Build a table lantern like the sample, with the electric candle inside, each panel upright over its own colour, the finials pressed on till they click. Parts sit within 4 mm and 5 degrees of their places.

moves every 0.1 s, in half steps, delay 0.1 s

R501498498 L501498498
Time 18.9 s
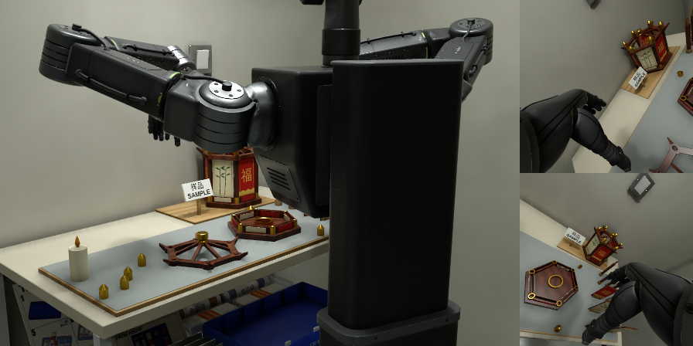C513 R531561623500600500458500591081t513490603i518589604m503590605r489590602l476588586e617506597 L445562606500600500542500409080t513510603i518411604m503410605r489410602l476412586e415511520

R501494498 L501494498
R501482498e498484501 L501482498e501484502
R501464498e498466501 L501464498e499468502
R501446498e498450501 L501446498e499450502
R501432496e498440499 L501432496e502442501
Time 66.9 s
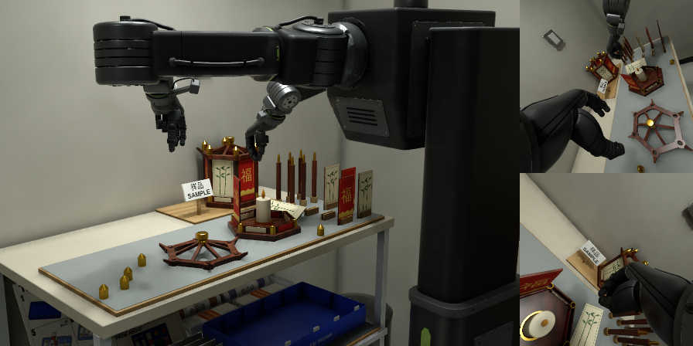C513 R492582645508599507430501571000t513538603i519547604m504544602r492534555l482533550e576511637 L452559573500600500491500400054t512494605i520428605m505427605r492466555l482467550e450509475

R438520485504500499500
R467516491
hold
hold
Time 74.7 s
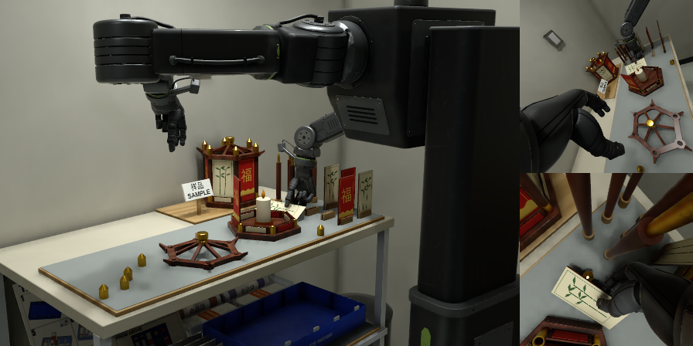C513 R518620664448569449544572553002t514535604i518549604m503549603r492534555l482533550e588537635 L452559573500600500491500400054t512494605i520428605m505427605r492466555l482467550e450508475

Rt501511497i500494498m500494498
Rt501512496m500495497
Rt501513494
Rt501514494m501495497
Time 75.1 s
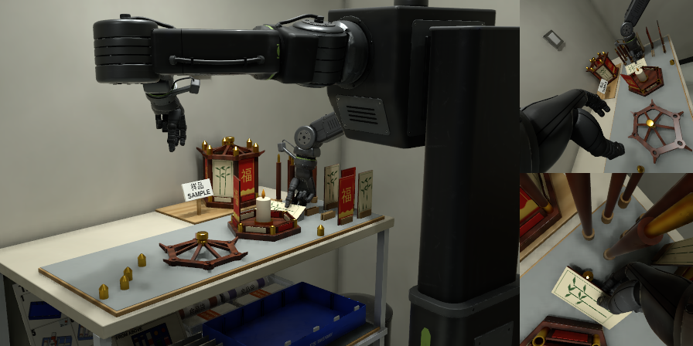C513 R518620664448569449544572553000t514536603i518549604m503549603r492534555l482533550e588537635 L452559573500600500491500400054t512494605i520428605m505427605r492466555l482467550e450508475

Rt501515493
hold
hold
R502490499
R502480499
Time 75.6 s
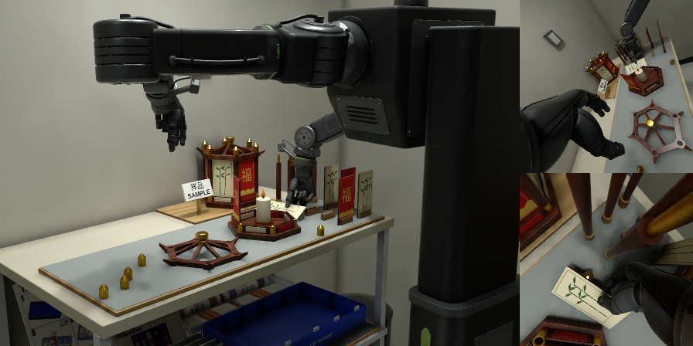C513 R518619664448569449544572553000t514537603i519549604m504550603r492534555l482533550e588537636 L452559573500600500491500400054t512494605i520428605m505427605r492466555l482467550e450508475

R502470499
R502466499
R503464497e508474510
R504462499
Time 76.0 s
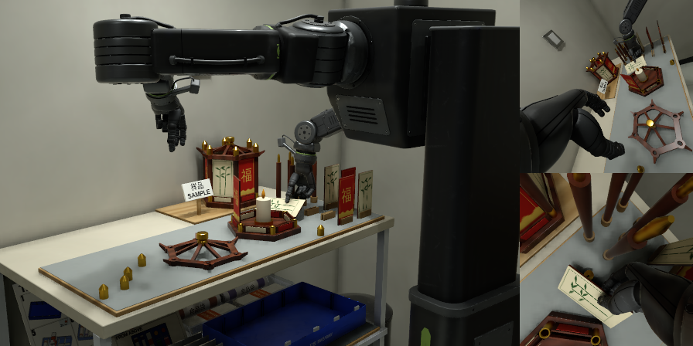C513 R518615664448569450544572553000t514537603i519549604m504549603r492534555l482533550e590534637 L452559573500600500491500400054t512494605i520428605m505427605r492466555l482467550e450508475

R502452499
R502444499
R502440499
R502446499
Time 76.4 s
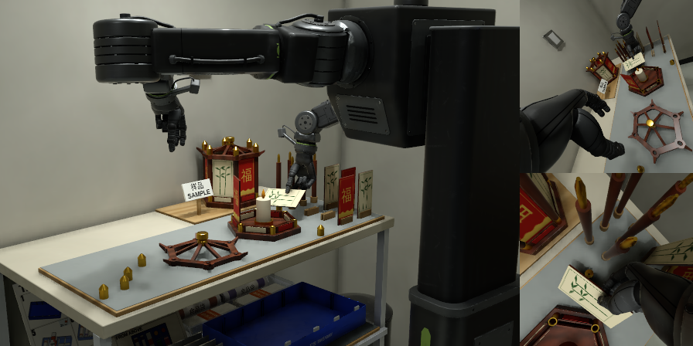C513 R518607664448569450544572554000t514537603i519549604m504549603r492534555l482533550e593529639 L452559573501600500491500400054t512494605i520428605m505427605r492466555l482467550e450508475

R504464499
R502480499
hold
hold
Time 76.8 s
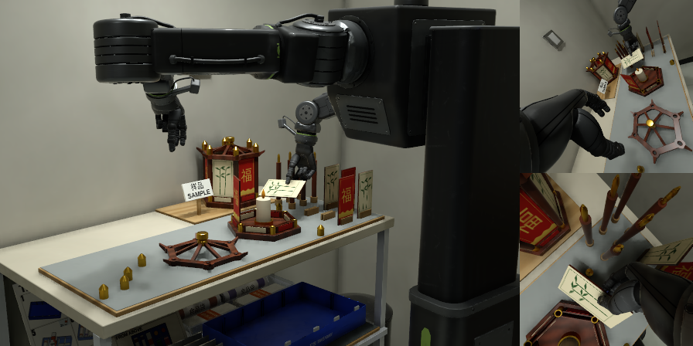C513 R518602664448569450544572553000t514537603i519549604m504549603r492534555l482533550e594526640 L452559573500600500491500400054t512494605i520428605m505427605r492466555l482467550e450508475

hold
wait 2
R503486497505500503500 Lt500495500i500506500m500506500
R502470492510500509500 Lt500490500i500512500m500511500
R501448488519502515500 Lt500489500i500512500m500512500
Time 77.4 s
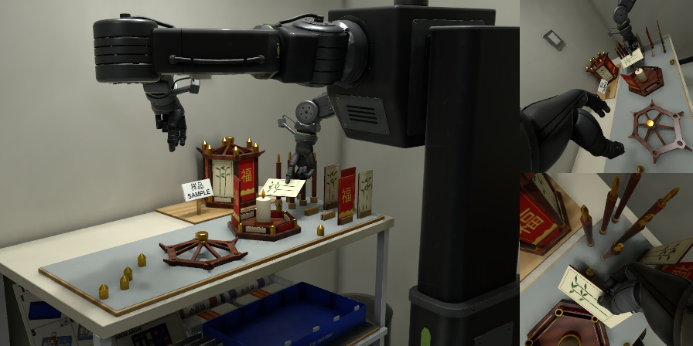C513 R518601663447569451543572555000t514537603i519549604m504549603r492534555l482533550e596525641 L452559573501600500491500400044t512490605i520433605m505433605r492466555l482467550e450508475

R499432481525502521500e557452513 Lt500489500i500505500m500505500
R497422472531502525500 Lt500497500i500504500m500505500
R495422465535502526500 L504496501t500496500i500503500
R494430459534502528500 L513492514t500498499i500502500m500502499
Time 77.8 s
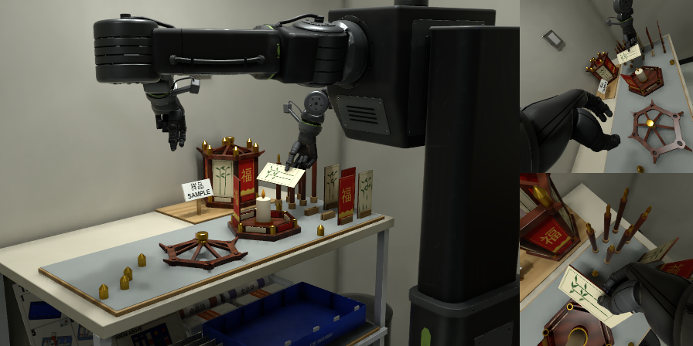C513 R517588659437569465534565568000t514537603i519549604m504549602r492534555l482533550e606517643 L453559573501600500491500400027t513481605i520442605m505441605r492466555l482467550e450508475

R492440459533502530500 L525486531499498498500t501492498i499504499m500504499r500500498l500500498
R493456463533502530500 L539478554497498495500t500498500i500501500m500501500r500501500l501500500
R494468467535502530500 L551470572498498491500t500496500i500502500m500502500r500500499l500500499
R496476470535502530500 L559466582498498491500t500502501i500499501m500499501r500500501l500500501
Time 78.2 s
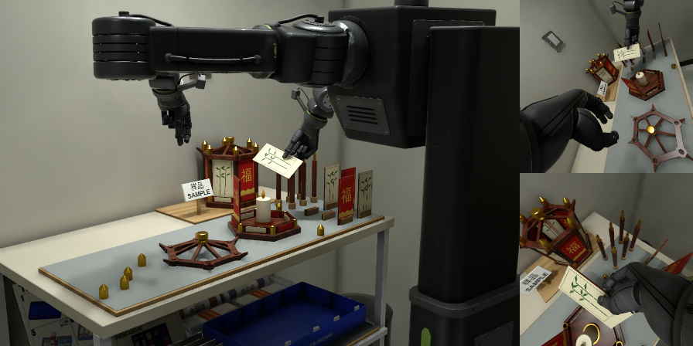C513 R515581654426564480526555579000t514537603i519549604m504549602r492534555l482533550e613516642 L458556581504600499492499400020t513476604i520444605m505443605r492466555l482467549e447507483

R496478468535502530500e527542493 L562464585499496489500
R496480468535504530500e526558488 L562464587499496489500i500499500e487470602
R494482467535504530500e523570485 L562464587499496489500
R494482469535504530500e517574482 L562464587499496489500
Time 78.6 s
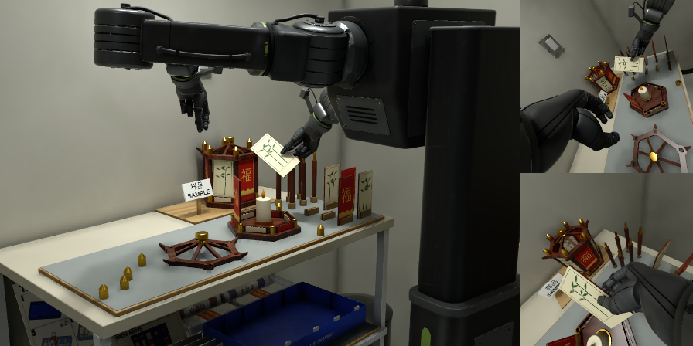C513 R514578650417555491520544588000t514537603i519549604m504549602r492534555l482533550e617523641 L467551594509600498494498400023t513478605i520443605m505443606r492466555l482467550e444502499

R494484467535502530500e514580477 L562464585500496492500
R492486467537502531500e512590470 L562464585501496490500
R493488465537504531500e512600462 L562466585501496490500
R491490464537504531500e510604455 L562472585499496489500
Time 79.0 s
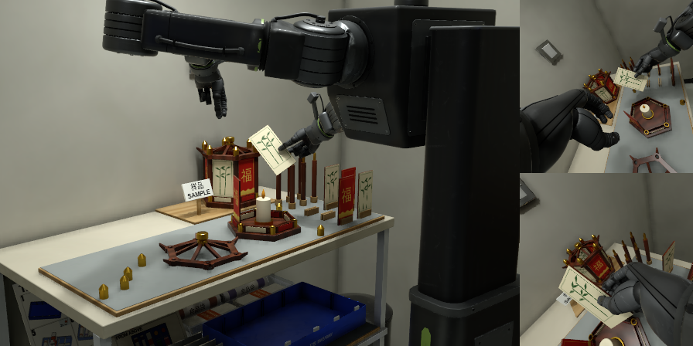C513 R512575645409542502515528595000t514537603i519549604m504549602r492534555l482533550e620536637 L477545608515599497496497400023t513478605i520443605m505443606r492466555l482467550e445498515

R493492463537504531500e508604448 L562478585499496489500
R493492463538504529500e505602441 L559488582498496491500
R493492463536504528500e502598436 L554494577500498492500
R491494464534504528500e500594430 L551502572500498492500
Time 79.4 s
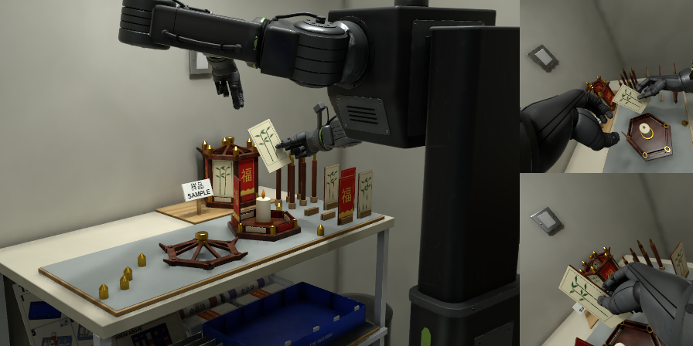C513 R511573640404526510513510599000t514537603i519549604m504549602r492534555l482533550e621552629 L487543622520598495497496400023t513478605i520443605m505443606r492466555l482467550e450496530

R492494467532504527500e499588427 L550506569500498492500
R493496471527504522500e498576431 L544508561502496492500
R495498478523504516500e499560442 L538510552502496494500
Re498538460 L525506531
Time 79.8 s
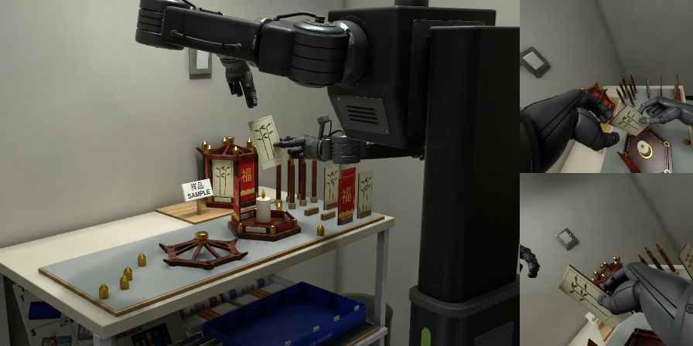C513 R509571636402511515515496599000t514537603i519549604m504549602r492534555l482533550e621565618 L494544633525597495499496400023t513478605i520443605m505443606r492466555l482467550e454497541

R500502494
L503500503
hold
hold
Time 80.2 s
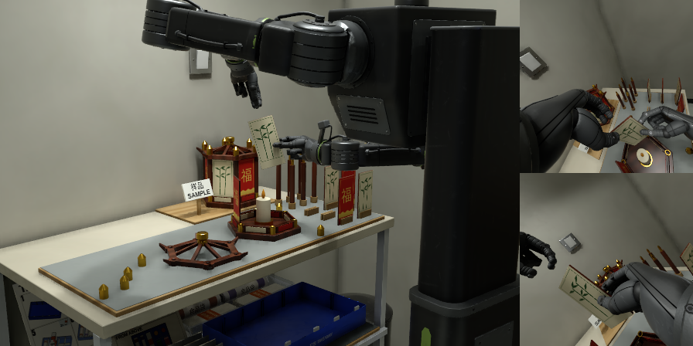C513 R509571635402509516515494599000t514537603i519549604m504549602r492534555l482533550e621567615 L496544635525597496499496400023t513478605i520443605m505443606r492466555l482467550e455497543

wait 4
L501500496
hold
hold
L504514501501500498500
L509530506
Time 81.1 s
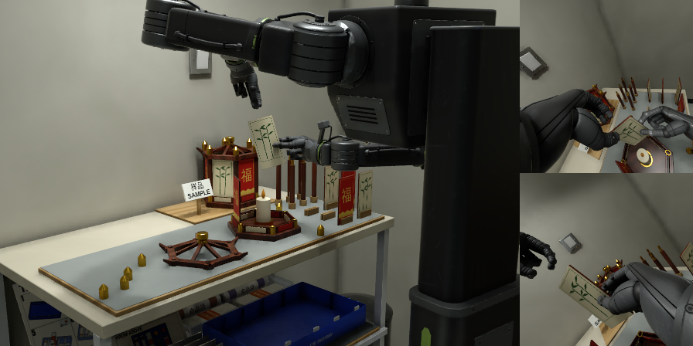C513 R509571635402509516516494599000t514537603i519549604m504549602r492534555l482533550e621567615 L496545635525597496499496400023t513478605i520443605m505443606r492466555l482467550e455497543

L512546507
L513550506
L514550502
L513544497
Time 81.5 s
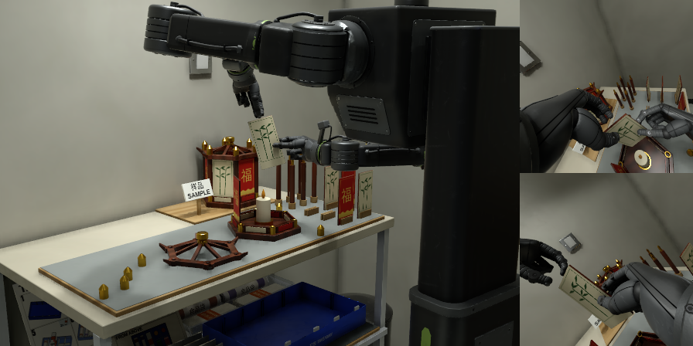C513 R509571635402509516516494599000t514537603i519549604m504549602r492534555l482533550e621567615 L498553636526596496499496400023t513478605i520443605m505443606r492466555l482467550e456501545

L509530496
hold
hold
L502500499
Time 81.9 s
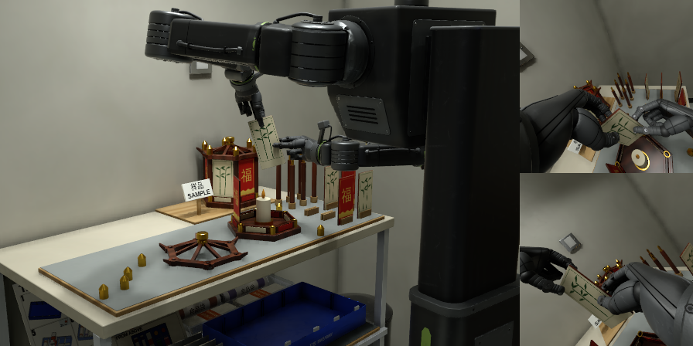C513 R509571635402509516516494599000t514537603i519549604m504549602r492534555l482533550e621567615 L499557636526596496499496400023t513478605i520443605m505443606r492466555l482467550e456503546

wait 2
Lt500495500i499502500m499503500
Lt500494500i499504500m499505498
Lt500494500m499505498
Lt501493499i499505499m499505498
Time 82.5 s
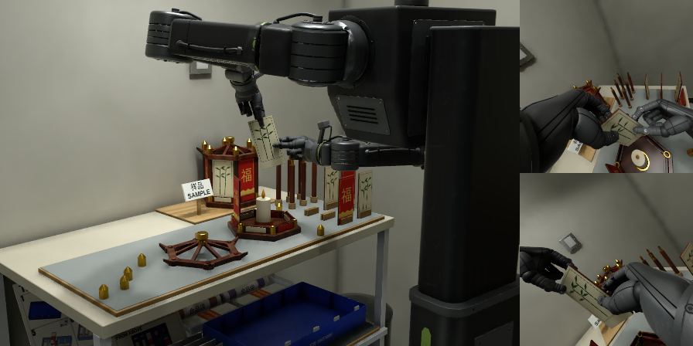C513 R509571635402509516516494599000t514537603i519549604m504549602r492534555l482533550e621567615 L499557636526596496499496400015t513474605i519445605m504446604r492466555l482467550e456503546

Lt501492499i499505499m499504499
Lt501492499i499505499m500504499
Lt501492499i500504499m500504499
Lt501494499i500505499m500504499
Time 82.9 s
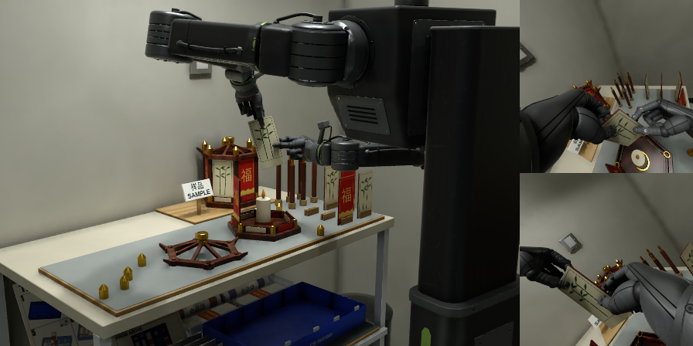C513 R509571635402509516515494599000t514537603i519549604m504549602r492534555l482533550e621567615 L499557636526596496499496400001t514465604i518451604m503451603r492466555l482467550e456503546

Lt501491497i500505498m500505498
Lt500490496
Lt500489495i499505498
Lt500488495
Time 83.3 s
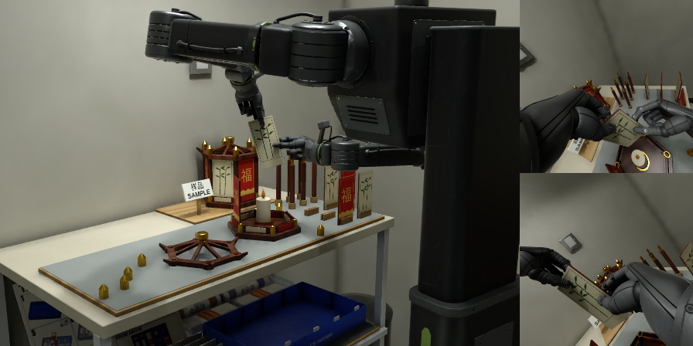C513 R509571635402509516515494599000t514537603i519549604m504549602r492534555l482533550e621567615 L499557636526596496499496400000t514464604i518452604m503452603r492466555l482467550e456503546

Lt500487494
Lt499487494
Rt499501499i500497499m500498499
Rt499500500i500499500m500499500
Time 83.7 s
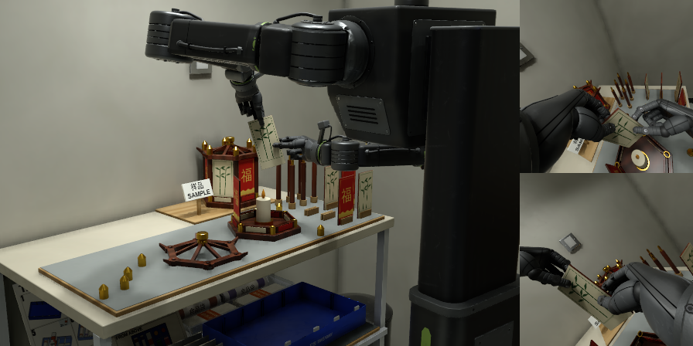C513 R509571635402509516515494599000t514537603i519550604m504549602r492534555l482533550e621567615 L499557636526596496499496400000t514463603i518451604m503452603r492466555l482467550e456503546

Rt500499500i500501500m500501500
Ri500502500m500502500
Rt500499500i500503500m500503500
Rt500498500i500503500m500503500
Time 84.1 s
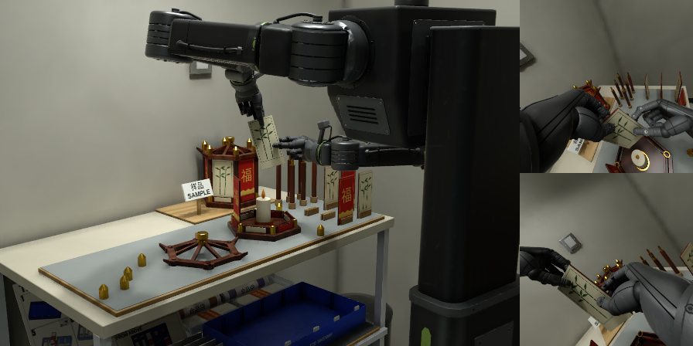C513 R509571635402509516515494599004t514535604i519552605m504551603r492534555l482533550e621567615 L499557636526596496499496400000t513463603i518451604m503452603r492466555l482467550e456503546

Rt499490500i500506500m500507501
Rt499489501i501504501m501506502
Ri501502501m501503502
hold
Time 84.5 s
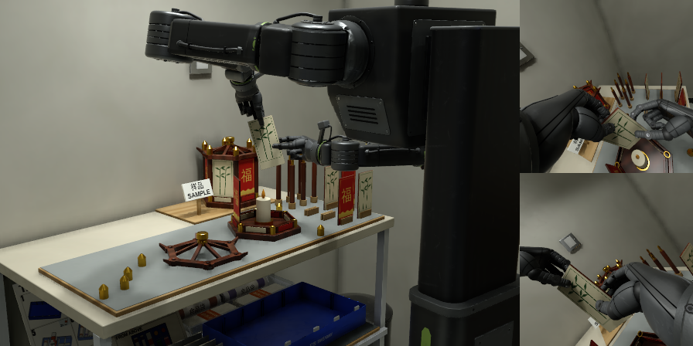C513 R509571635402509516516494599019t513526604i519557605m504557604r492534555l482533550e621567615 L499557636526596496499496400000t513463603i518451604m503452603r492466555l482467550e456503546

Rt500498500m501499501
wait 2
Rt500499500
R512498495
R531496492
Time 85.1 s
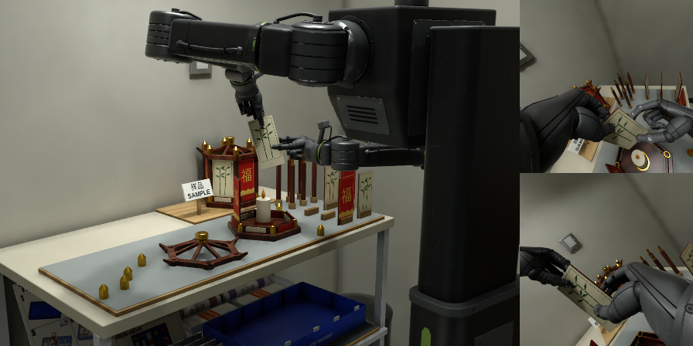C513 R509571635402509516516494599021t513522604i520556606m505556605r492534555l482533550e621567615 L499557636526596496499496400000t513463603i518451604m503452603r492466555l482467550e456503546

R554494492e554496485 L495494497500502500500
R568494493501498498500m500501500e571496473 L484486498
R573496499505494489500e579488474 L464482486501504504500
R566500507508488477500e578472488 L443482464501506511500
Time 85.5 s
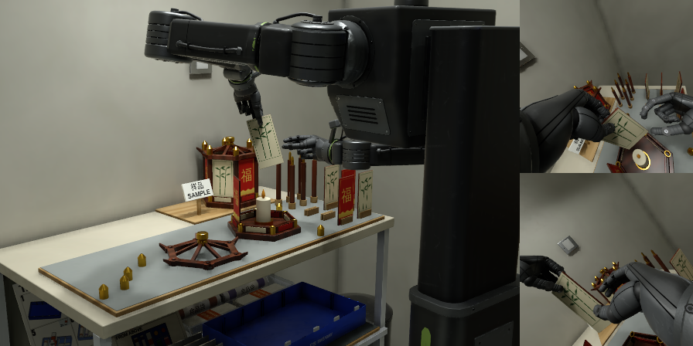C513 R519571634402511515514493599022t513522604i520556606m505557605r492534555l482533550e632566612 L497555636526597496498496400000t513463603i518451604m503452603r492466555l482467550e456503545

R560504516511484468500e574458503 L432486436502510517500
R554504523512482462500e570448510 L430490413503514521500e463484415
R553504525513480458500e563436519 L458496400505516522500e465482412
R555506525514478456500 L509498397504516524500
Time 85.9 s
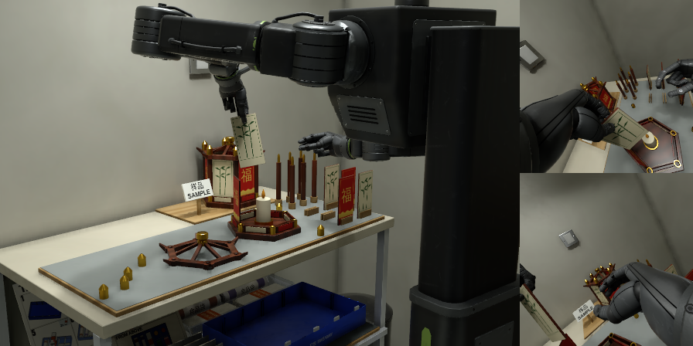C513 R528572637405529507503486599022t513522604i520556606m505557605r492534555l482533550e644558613 L486553625515599497492498400000t513463603i518451604m503452603r492466555l482467550e450500533

R557506528514478456500 L552516404504516524500
R559506528514478456500 L575544421504516524500
R558508530512480456500 L569578442504516524500
R556508530512480456500 L549604463506516522500
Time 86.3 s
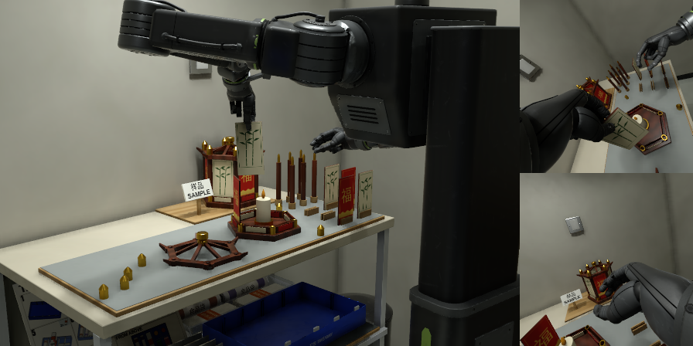C513 R538574642414552499486479597022t513522604i520556606m505557605r492534555l482533550e652544618 L494559611501600499484499401000t513463603i518451604m503452603r492466555l482467550e448500527

R553508527512478454500 L528616479505516520500
R553506527512478454500 L514616487506514516500e504562524
R552506524514478454500 L506602493505512514500e505554520
R552506524514478456500 L503582495504508509500e506546516
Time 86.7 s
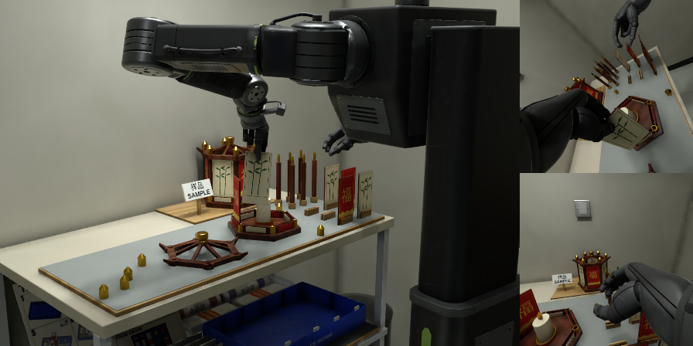C513 R547577646431572494469479593022t513522604i520556606m505557605r492534555l482533550e657530621 L497578609491600502476500403000t513463603i518451604m503452603r492466555l482467550e448510531

R550508524514478456500 L503556497502504507500
R548508523512478456500
R546508523512478456500
R542508520512478454500
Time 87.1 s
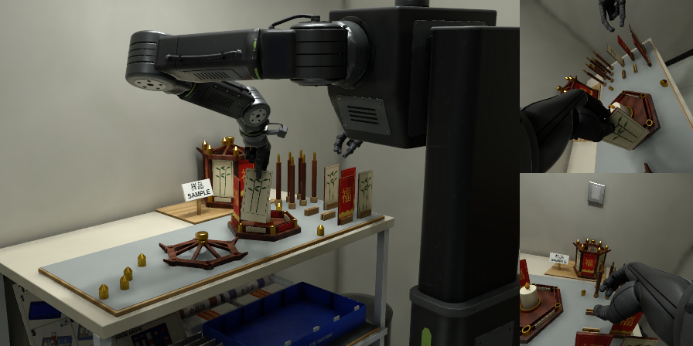C513 R555579650452587492453482587022t513522604i520556606m505557605r492534555l482533550e659523621 L497585609488599503474500403000t513463603i518451604m503452603r492466555l482467550e449514532

R539506517512478454500
R535506516514478454500
R533508515514478454500
R531508515514478454500
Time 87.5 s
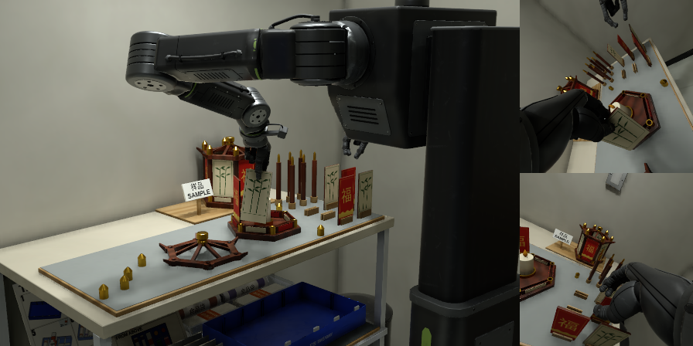C513 R562580654476597495440489579022t513522604i520556606m505557605r492534555l482533550e658521622 L497585609488599503474500403000t513463603i518451604m503452603r492466555l482467550e449514532

R533510515511480457500
R539512517509484465500
R545516518507488475500
R547520519
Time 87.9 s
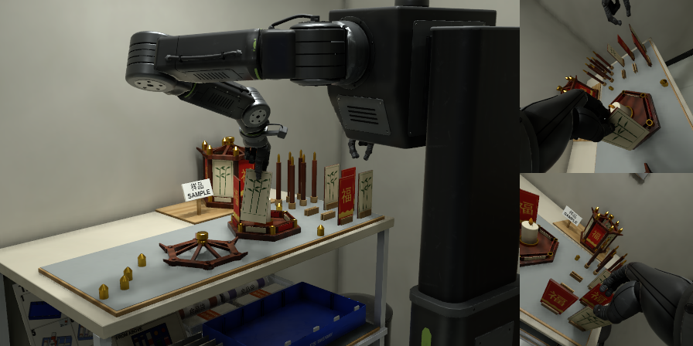C513 R569583657497600499431499572022t513522604i520556606m505557605r492534555l482533550e658520622 L497585609488599503474500403000t513463603i518451604m503452603r492466555l482467550e449514532

R540520515
R525514509
hold
hold
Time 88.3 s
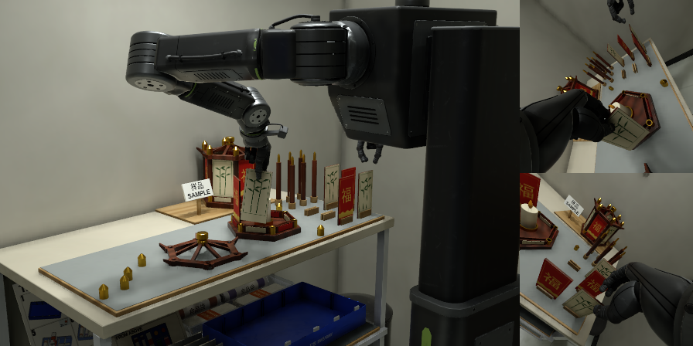C513 R574585659499600500430500571022t513522604i520556606m505557605r492534555l482533550e660519621 L497585609488599503474500403000t513463603i518451604m503452603r492466555l482467550e449514532

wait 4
R499498496
hold
hold
R499498498
hold
R499498498
hold
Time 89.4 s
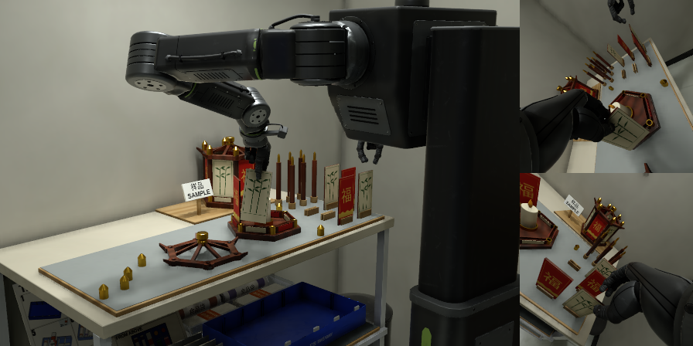C513 R574585659500600500430500571022t513522604i520556606m505557605r492534555l482533550e659519621 L497585609488599503474500403000t513463603i518451604m503452603r492466555l482467550e449514532

L500502500502504501500
L502508507506510500500
L505512512508514500500
L505512514509516498500
L503510513507514498500
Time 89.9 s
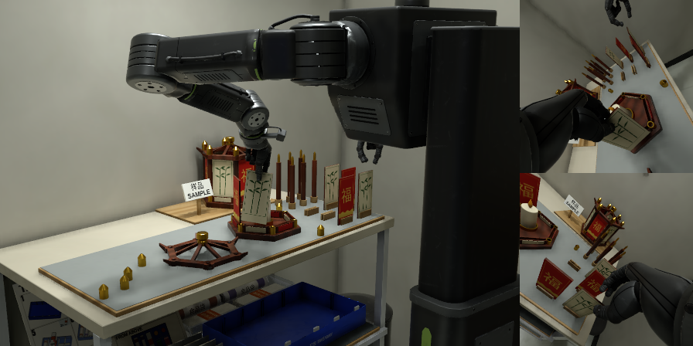C513 R574585659500600500430500571022t513522604i520556606m505557605r492534555l482533550e659519621 L498587611489599507468503405000t513463603i518451604m503452603r492466555l482467550e449516533

L502506509506510500500
L503506505504506499500
L502508501
L500510500
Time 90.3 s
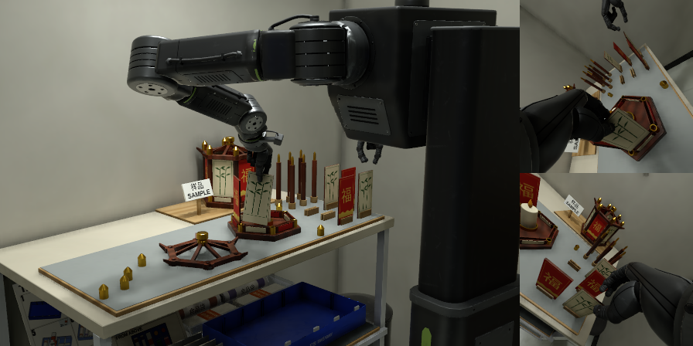C513 R574585659500600500430500571022t513522604i520556606m505557605r492534555l482533550e659519621 L498588613490599510464506407000t513463603i518451604m503452603r492466555l482467550e449517533

L501512498
L503508497
L505504495
L505502495
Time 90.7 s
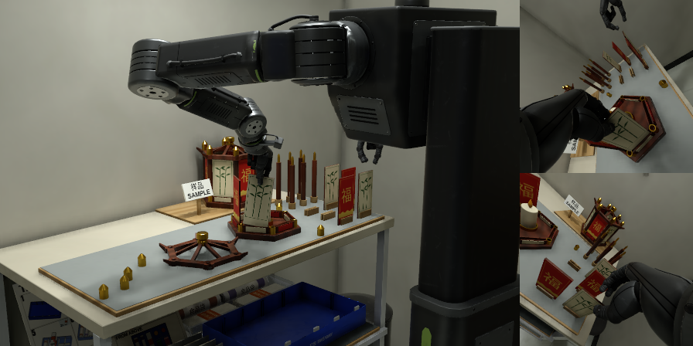C513 R574585659500600500430500571022t513522604i520556606m505557605r492534555l482533550e659519621 L499590613490599510464506407000t513463603i518451604m503452603r492466555l482467550e450518533

L501500496499500496500
L496502499498500491500
L487504501497500489500
L485508502495500486500
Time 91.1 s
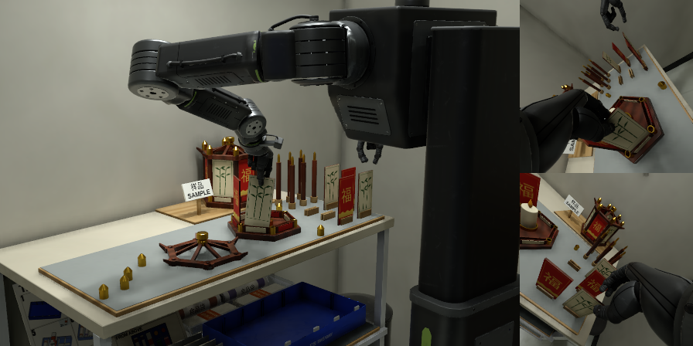C513 R574585659500600500430500571022t513522604i520556606m505557605r492534555l482533550e659519621 L498590613493599509464506407000t513463603i518451604m503452603r492466555l482467550e450518533

L481510501496500484500
L483510502497500487500
L487514501498500491500
L492514500
